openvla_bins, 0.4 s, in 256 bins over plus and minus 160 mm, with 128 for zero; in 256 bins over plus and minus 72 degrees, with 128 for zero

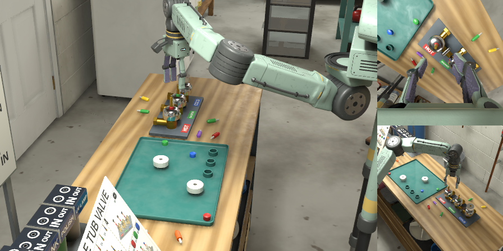R -42 -147 1744, -2 88 48, -54 -41 73, 59. Camera 869, 1 -88 -47

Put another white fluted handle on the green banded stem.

117 170 69 128 128 128 126
